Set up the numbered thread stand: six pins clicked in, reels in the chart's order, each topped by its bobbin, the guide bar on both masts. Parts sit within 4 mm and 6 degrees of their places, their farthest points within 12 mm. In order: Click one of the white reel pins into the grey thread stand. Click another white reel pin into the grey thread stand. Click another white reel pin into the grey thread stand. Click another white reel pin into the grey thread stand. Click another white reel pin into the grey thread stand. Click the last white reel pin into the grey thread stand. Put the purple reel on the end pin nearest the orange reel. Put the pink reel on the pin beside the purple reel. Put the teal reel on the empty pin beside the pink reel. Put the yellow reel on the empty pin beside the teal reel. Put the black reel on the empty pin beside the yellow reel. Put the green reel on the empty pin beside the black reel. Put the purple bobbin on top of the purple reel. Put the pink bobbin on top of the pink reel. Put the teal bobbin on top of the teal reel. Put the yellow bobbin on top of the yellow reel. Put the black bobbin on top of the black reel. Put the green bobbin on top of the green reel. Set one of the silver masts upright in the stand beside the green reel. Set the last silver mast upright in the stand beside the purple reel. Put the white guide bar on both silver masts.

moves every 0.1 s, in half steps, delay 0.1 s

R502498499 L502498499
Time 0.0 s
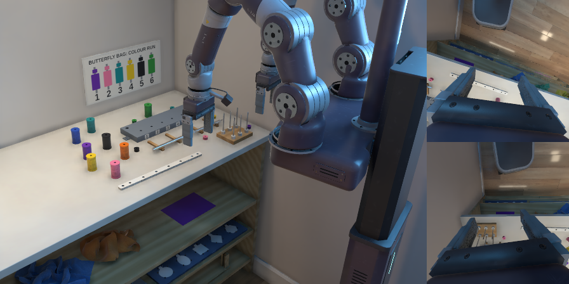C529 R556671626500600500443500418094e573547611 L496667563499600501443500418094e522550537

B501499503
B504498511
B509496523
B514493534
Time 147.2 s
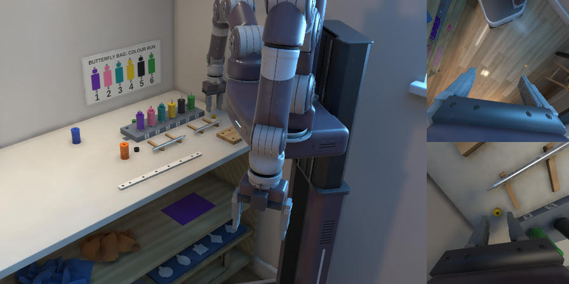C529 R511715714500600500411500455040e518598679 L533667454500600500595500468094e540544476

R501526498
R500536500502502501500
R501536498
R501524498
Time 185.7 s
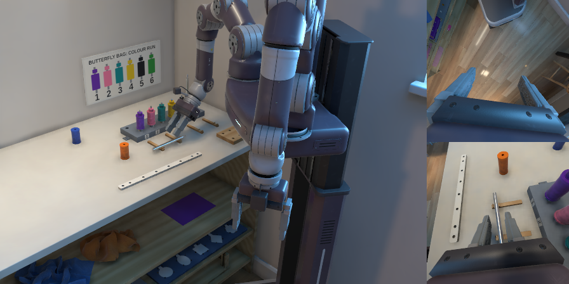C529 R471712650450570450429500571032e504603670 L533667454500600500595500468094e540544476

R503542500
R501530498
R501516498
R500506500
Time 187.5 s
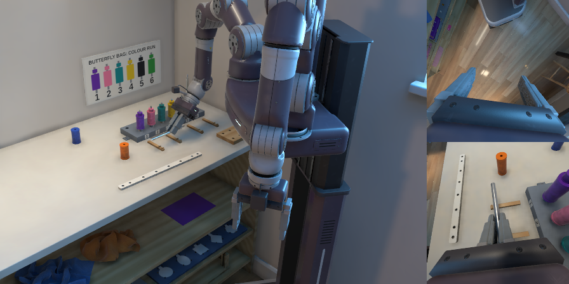C529 R469708651451572451429499570011e503599669 L533667454500600500595500468094e540544476

R485482507525478489500
R490488507528476489500
R490488507527476487500
R486486509525476486500
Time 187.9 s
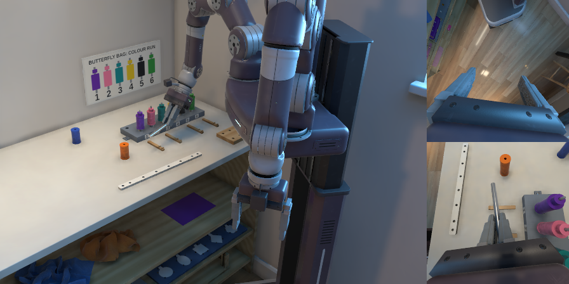C529 R466703652464583458419494558011e497588663 L532667454500600500595500468094e540544476

R483484510525474486500
R480482510525472486500
R480482510525472483500
R482482511523474482500
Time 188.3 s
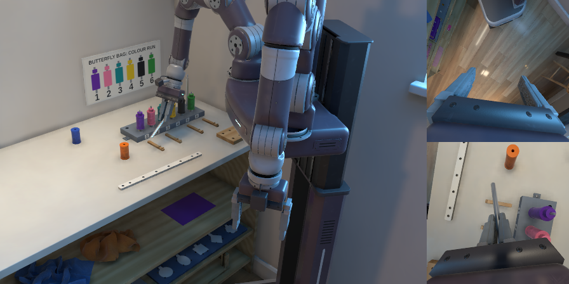C529 R462700655480593469408493540011e489581657 L533667454500600500595500468094e540544476

R482482511520474483500
R482482511520472483500
R482482511520472480500
R481480513520472483500
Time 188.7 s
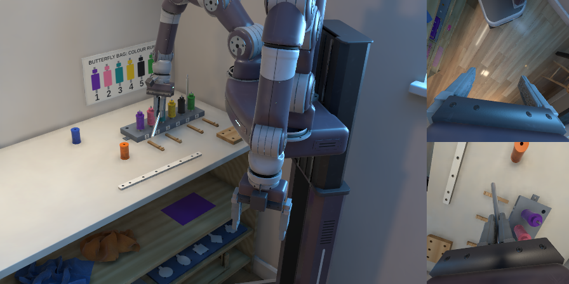C529 R458696658497598482402501520011e481576651 L532667454500600500595500468094e540544476

R478480513520472493500
R475478514518472506500
R472478514517474515500
R471478513516474522500
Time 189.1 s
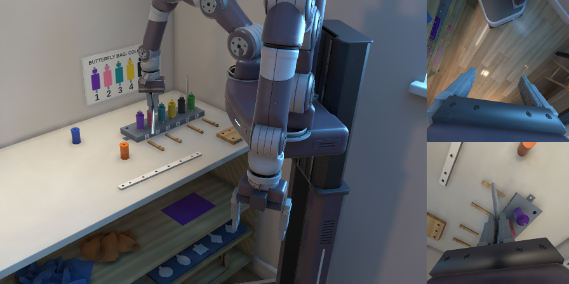C529 R453692661504600496400504499011e476573645 L532667454500600500595500468094e540544476

R472480511518474523500
R471478513518474523500
R469478512519474521500
R469478512521476523500
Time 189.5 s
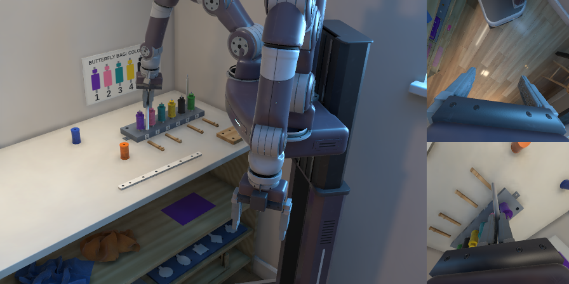C529 R446688663488599508403490480011e478569642 L532667454500600500595500468094e540544476

R469478512521476523500
R471476513522476521500
R471476513525476521500
R469476512526476519500
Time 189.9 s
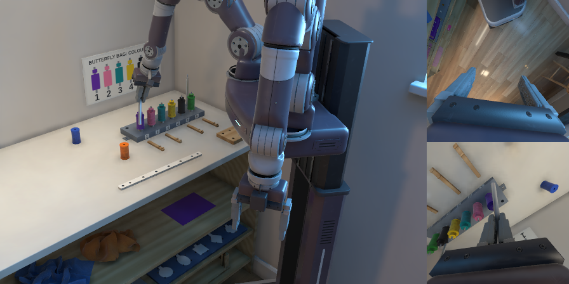C529 R439684666470593519411479460011e480566640 L532667454500600500595500468094e540544476

R470476510526476519500
R470476510526478519500
R473480510526480519500
R477482511528480516500
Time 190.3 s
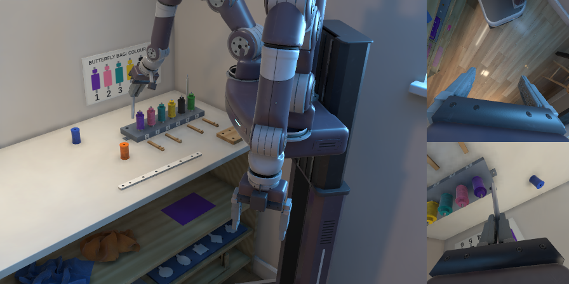C529 R432679669453583529423477441011e480566639 L532667454500600500595500468094e540544476

R483484510530482510500
R484488508532486501500
R481494509530490493500
R480506510525492486500
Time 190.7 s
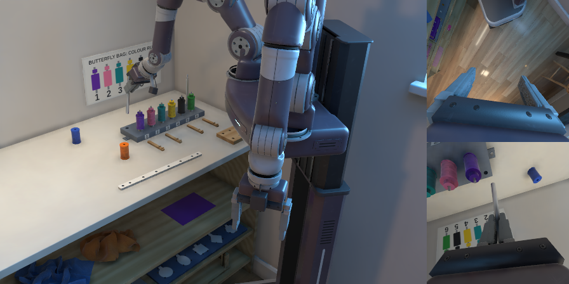C529 R427676671443572539433487427011e479568637 L532667454500600500595500468094e540544476

R481542509514496491500
R488576506
R496576502
R500552500
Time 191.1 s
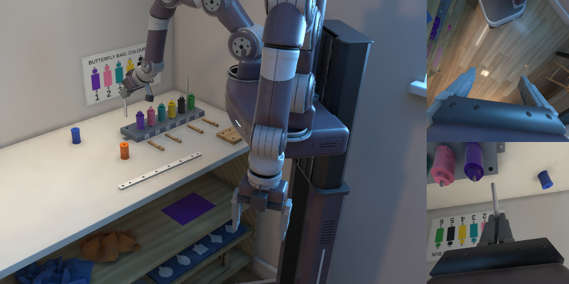C529 R423685673446571546435500424011e473578637 L532667454500600500595500468094e540544476

R504524498500500500500
hold
hold
hold
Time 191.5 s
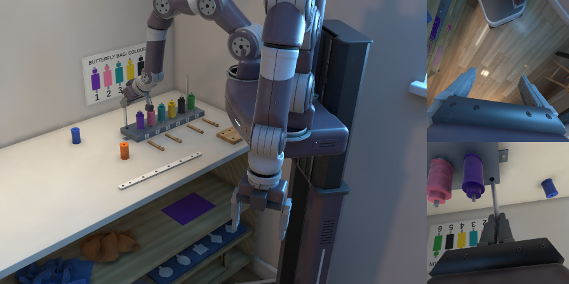C529 R423692673446571546435500424011e471584637 L532667454500600500595500468094e540544476

R504506498
R506514495
R506518495
R504518498
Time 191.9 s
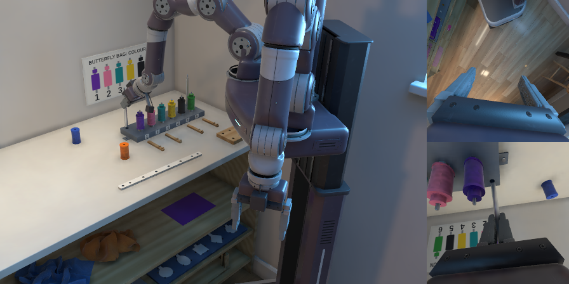C529 R424693672446571546435500424011e471586637 L532667454500600500595500468094e540544476

R503520500
R503522500
R503518500
hold
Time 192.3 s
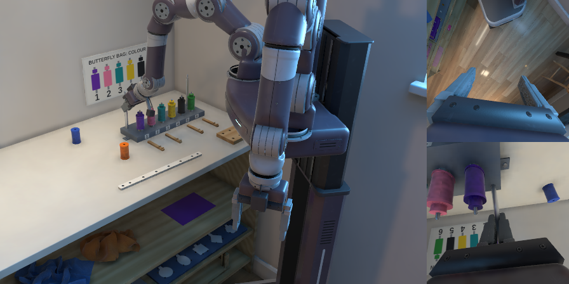C529 R424696672446570547435500424011e470589638 L533667454500600500595500468094e540544476

hold
hold
hold
R500518500
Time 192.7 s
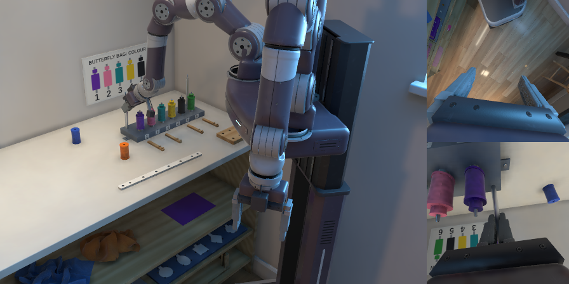C529 R424697672446570547435500424011e470589638 L533667454500600500595500468094e540544476

R500524500
R500528500
R500528500
hold
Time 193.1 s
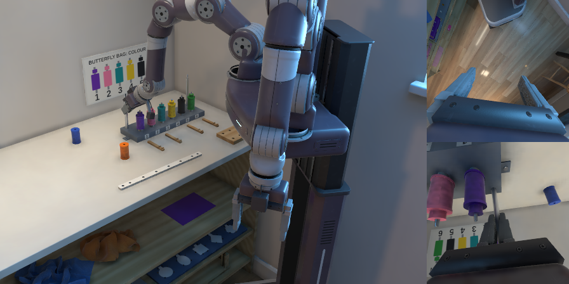C529 R424699672446570547435501424011e469592638 L533667454500600500595500468094e540544476

hold
R503508500
R503500500
R503498500
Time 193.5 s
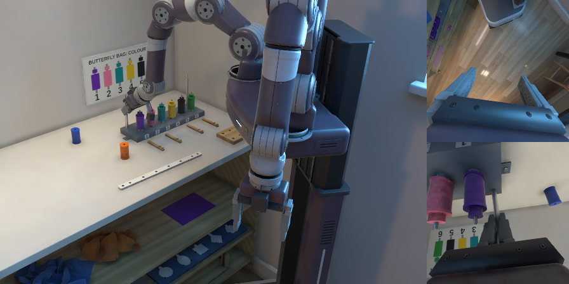C529 R424699672445569547435500424011e469592638 L533667454500600500595500468094e540544476

hold
hold
R501498498500500500513
hold
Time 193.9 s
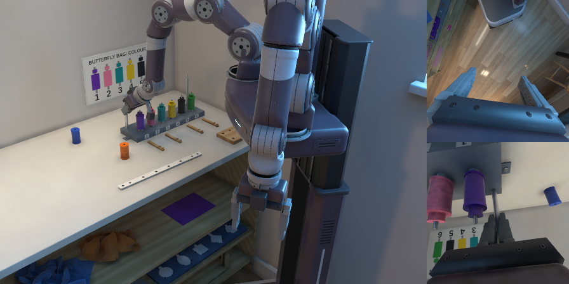C529 R424699672446570546435500424011e469592638 L532667454500600500595500468094e540544476

hold
R503498500
R503494500
R503480500
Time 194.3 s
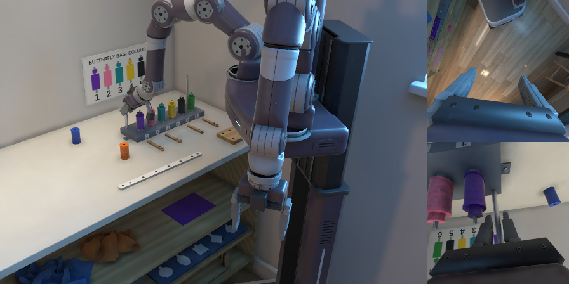C529 R424699672446570546435500424024e469591638 L532667454500600500595500468094e540544476

R502462501
R503432500
R506412492500498500520
R518426469498488499500
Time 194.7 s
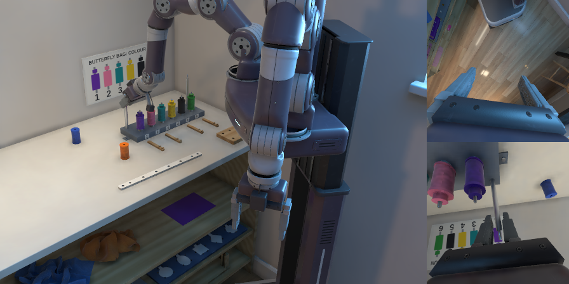C529 R424689672446570546435500424024e471584637 L532667454500600500595500468094e540544476

R528452449497480500500
R530478443497472498500
R529494444495468494500
R530504445496468485500
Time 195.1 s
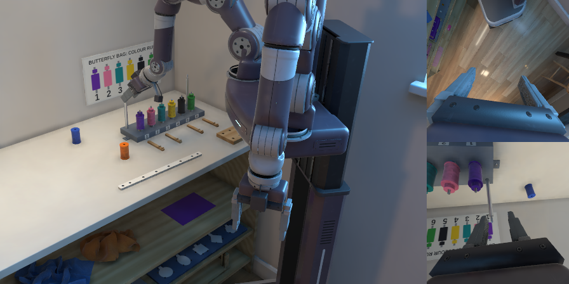C529 R430680661440572536448500414044e477571634 L533667454500600500595500468094e540544476

R535508442499470477500
R538510438503472472500
R538510438503472472500
R538510438500470473500
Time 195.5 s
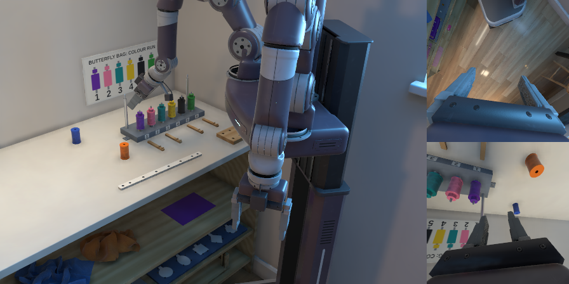C529 R437682649447581524468507406044e478567631 L532667454500600500595500468094e540544476

R538510438501468476500
R538510441501468476500
R537508443501468476500
R536508444501468476500
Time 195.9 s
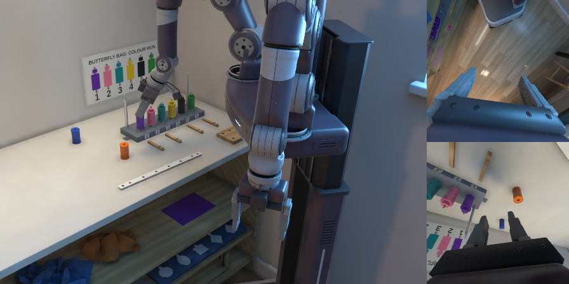C529 R445684636458590514492512401044e478564626 L532667454500600500595500468094e540544476

R536508444501468478500
R537508446501468478500
R536508447501468478500
R533506452499468477500
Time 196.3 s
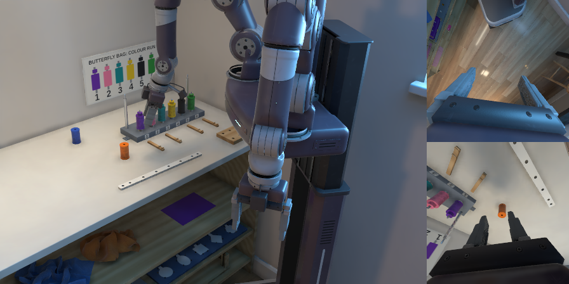C529 R452686625471596507517513402044e478562619 L532667454500600500595500468094e540544476

R530506455499468477500
R528506461498468479500
R526508465498468479500
R524508471499468477500
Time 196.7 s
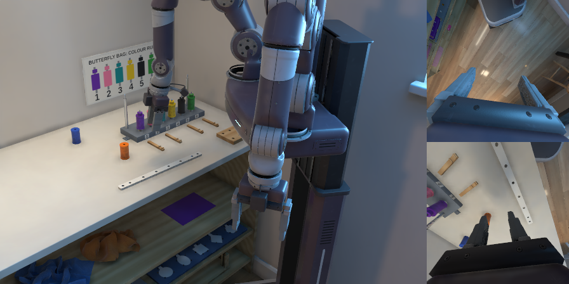C529 R459687615486599502542508409044e476561614 L532667454500600500595500468094e540544476

R523510472499470477500
R528522459499470484500
R535536446500470493500
R529540457500480497500
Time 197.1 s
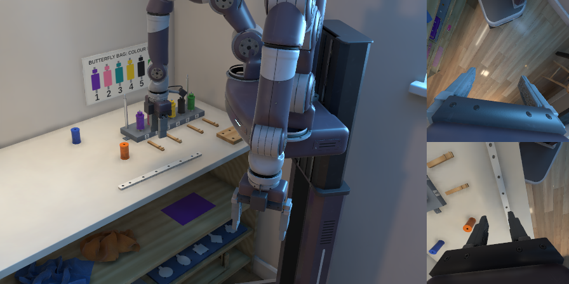C529 R464691607499600500562500421044e474564608 L532667454500600500595500468094e540544476

R517536477500490500500
R508522493
hold
hold
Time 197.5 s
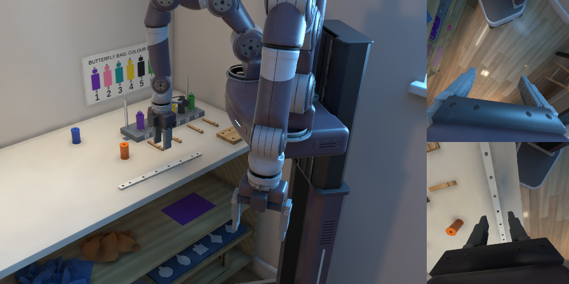C529 R467697603500600500567500426044e471570603 L532667454500600500595500468094e540544476

R500498503500500500500
hold
R502498501
hold
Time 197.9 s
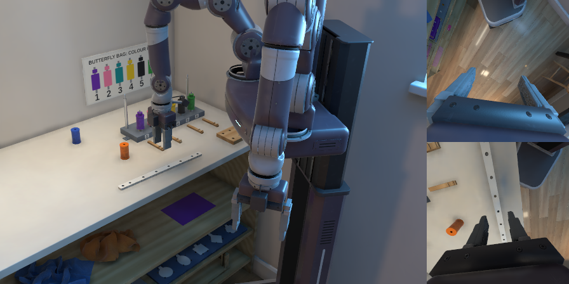C529 R467697603500600500567500426044e471570603 L532667454500600500595500468094e540544476

R502502501
R500516503
R500536503
R502560504
R501580506
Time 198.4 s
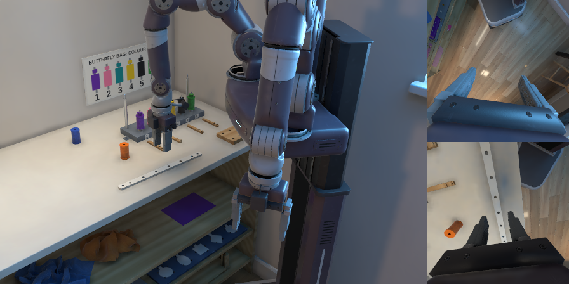C529 R467701603500600500567500426044e469574603 L533667454500600500595500468094e540544476

R501586506
R502580504
R503558502
R502534501
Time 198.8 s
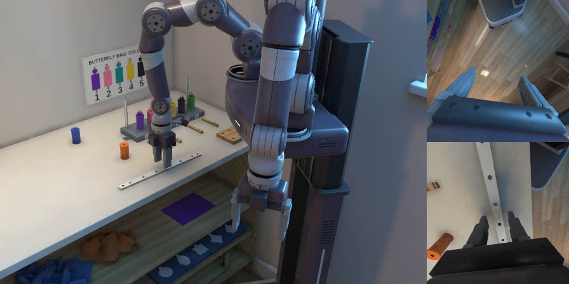C529 R467719604501600500567500426044e464591604 L532667454500600500595500468094e540544476

R502514501
hold
hold
R502498501500502500460
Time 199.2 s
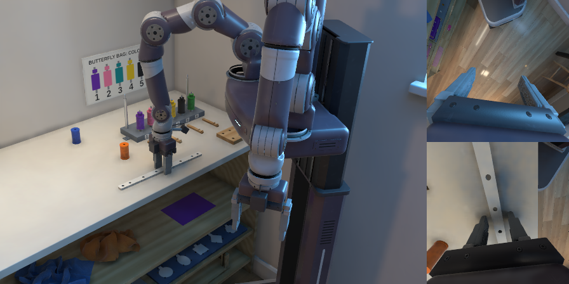C529 R467723604500600500567500426044e463596604 L532667454500600500595500468094e540544476

R502498501500502500460
R502498501500500500465
hold
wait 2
R500482503
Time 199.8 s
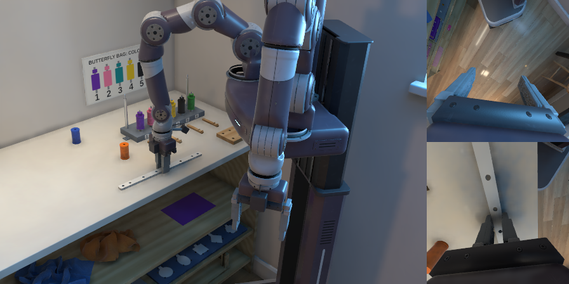C529 R467723604500600500567500426021e463596604 L532667454500600500595500468094e540544476

R499462512500504500500
R496442536500516500500
R494428562500522500500
R491428583
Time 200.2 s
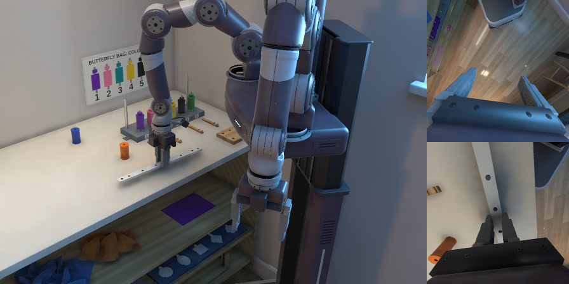C529 R466716607500600500563500423021e464589607 L532667454500600500595500468094e540544476

R492436596500500500500
R490444602500498500500
R489448603500502500500
R486448604501504498500
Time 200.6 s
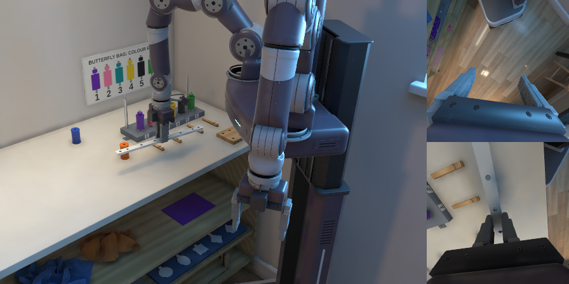C529 R464703626500600500560500420021e470576625 L532667454500600500595500468094e540544476

R485448605500504500500
R486448607
R489448606
R489448606501496498500
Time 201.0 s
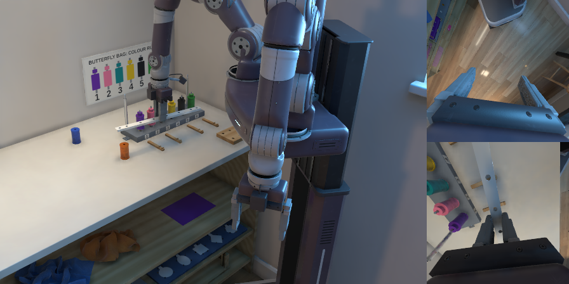C529 R461692648500600500558500418021e478568638 L532667454500600500595500468094e540544476

R489448603501494498500
R489450603503492500500
R487450605502492501500
R489448603500490500500
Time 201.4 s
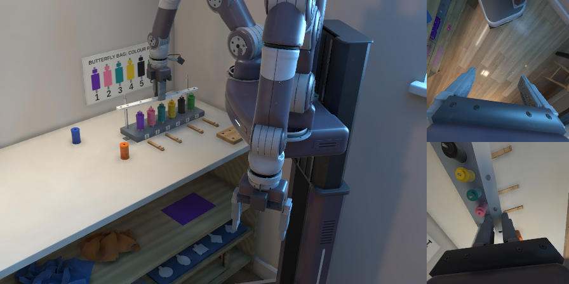C529 R458681670500600500561500421021e485564647 L532667454500600500595500468094e540544476

R488448601500488500500
R488454593503484500500
R490462582503482500500
R492478561
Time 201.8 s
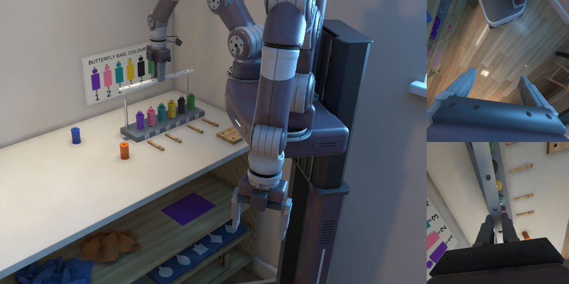C529 R455671691500600500568499427021e488565655 L532667454500600500595500468094e540544476

R495494541502500501500
R499500522
hold
hold
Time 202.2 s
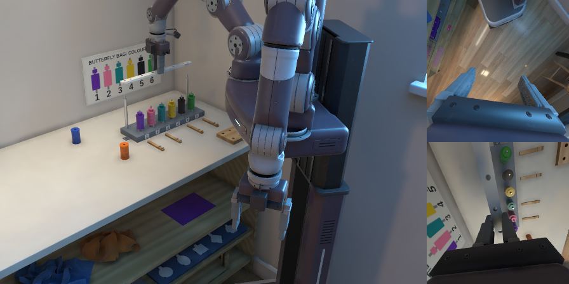C529 R454669701500600500571500429021e489569659 L532667454500600500595500468094e540544476

hold
hold
R501508498
R500520497
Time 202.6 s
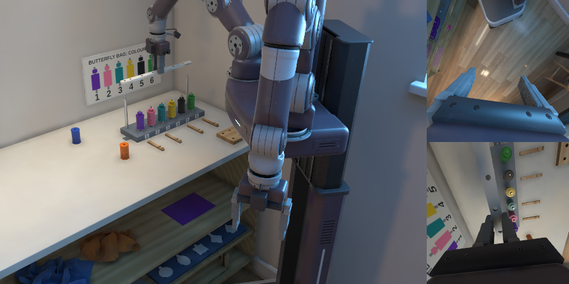C529 R454669701500600500571500429021e489569659 L532667454500600500595500468094e540544476

R498534499
R498544499
R498538499
R501524498
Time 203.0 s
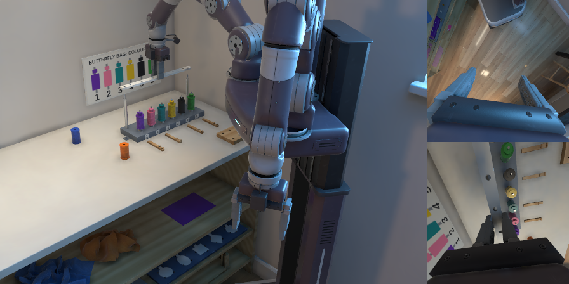C529 R454676701500600500571500429021e487574661 L532667454500600500595500468094e540544476

R501508498
hold
hold
hold
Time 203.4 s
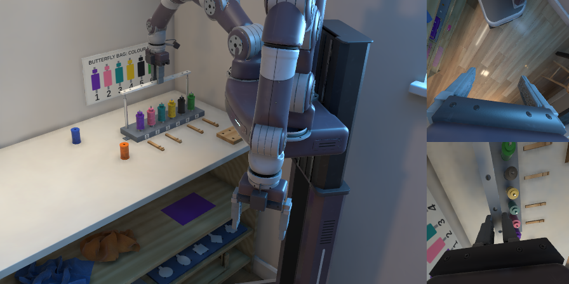C529 R453680701500600500571500429021e487576661 L532667454500600500595500468094e540544476

hold
R502504501
R503510502
R503516502
R503518500
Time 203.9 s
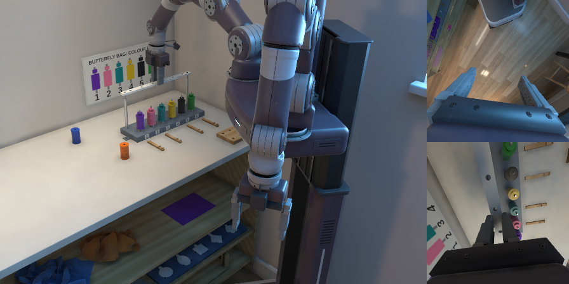C529 R453681702500600500571500429021e486577662 L532667454500600500595500468094e540544476

R502522497
R503526500
R501526498
R503528500
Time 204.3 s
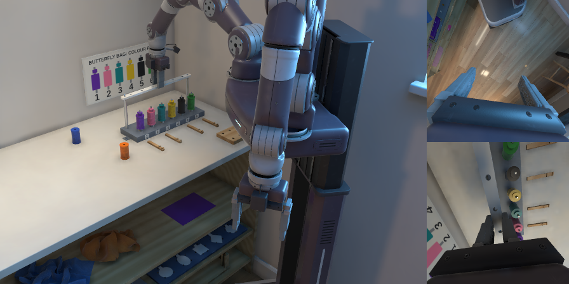C529 R453685702500600501571501429021e486580663 L533667454500600500595500468094e540544476

R503526500
hold
R503518500
R503512500
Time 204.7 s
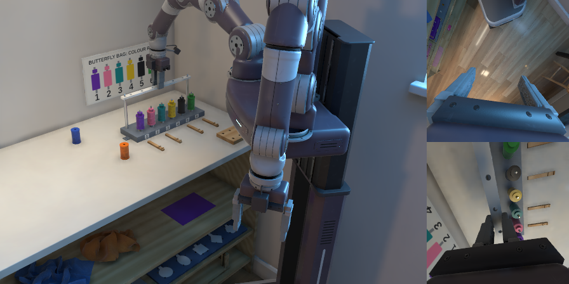C529 R453685702499600500571501429021e486581663 L533667454500600500595500468094e540544476

R503506500
R501502498
R501500498
hold
